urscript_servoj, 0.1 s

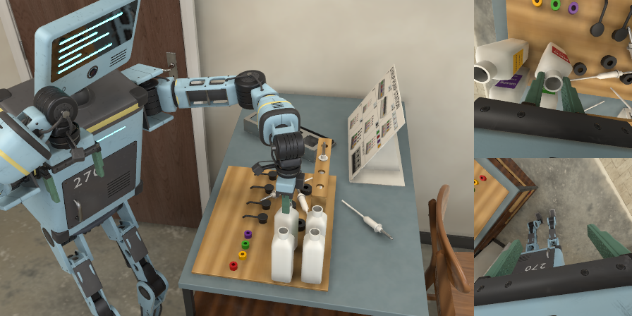R joints 133 41 -68 113 127 -115 85, 318 -181 433, 0 0 -100, 0 -100 0, 110. L joints 114 41 -99 78 -83 88 64, 568 290 185, 1 0 -100, -47 89 0, 28. Torso joints 482. Base. Camera 1220 -583 1172, -56 58 -60, 74 67 -4
servoj([2.3135, 0.7116, -1.1936, 1.9688, 2.2220, -2.0094, 1.4785]) # right
rq_move(0) # right
servoj([1.9944, 0.7148, -1.7208, 1.3554, -1.4532, 1.5384, 1.1144]) # left
rq_move(189) # left
set_torso([0.482])
set_base([0.000, 0.000, 0.0000])

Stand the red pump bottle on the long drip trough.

servoj([2.0062, 0.7136, -1.7154, 1.3530, -1.4475, 1.5539, 1.1136]) # left
rq_move(254) # left
